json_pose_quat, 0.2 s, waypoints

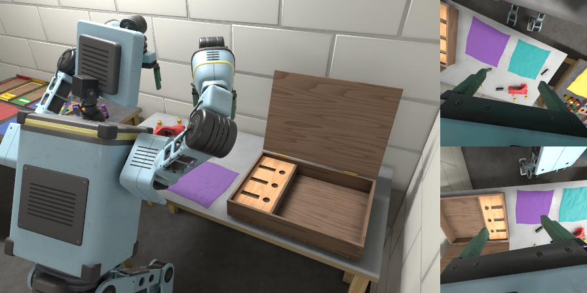R 260 -381 404, 0 0 -100, 0 100 0, 110. L 360 -63 427, 0 0 -100, 0 100 0, 110. Base. Camera -588 -714 891, 77 29 -56, 33 -94 -3
{"right": {"position": [0.260, -0.381, 0.404], "rotation": [0.000, -0.001, 1.000, 0.000], "gripper": 0.110}, "left": {"position": [0.360, -0.063, 0.427], "rotation": [0.000, -0.001, 1.000, -0.001], "gripper": 0.110}, "base": [0.000, 0.000, 0.000]}

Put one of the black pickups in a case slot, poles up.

{"right": {"position": [0.260, -0.382, 0.404], "rotation": [0.000, -0.001, 1.000, 0.001]}, "left": {"position": [0.360, -0.064, 0.427]}, "base": [0.008, 0.016, -0.001]}
